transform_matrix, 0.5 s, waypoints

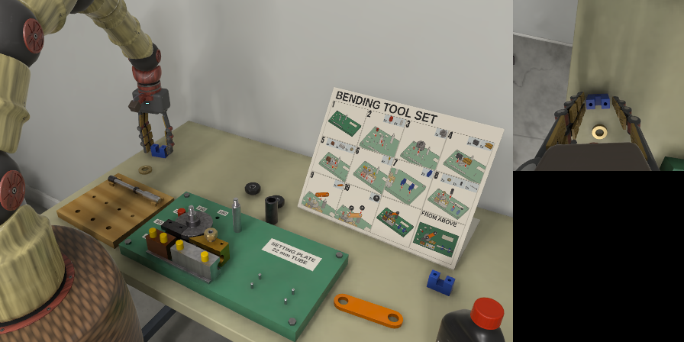R 557 487 35, 0 0 -100, 51 -86 0, 58. Base. Camera -3 -655 754, 53 65 -55, 76 -65 -3
matrix: 0.861 0.508 -0.003 0.557 0.508 -0.861 -0.003 0.487 -0.004 0.001 -1.000 0.035; gripper: 0.058
base: 0.000 0.000 0.000

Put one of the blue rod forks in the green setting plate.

matrix: 0.861 0.508 0.000 0.557 0.508 -0.861 -0.003 0.486 -0.001 0.003 -1.000 0.035; gripper: 0.036
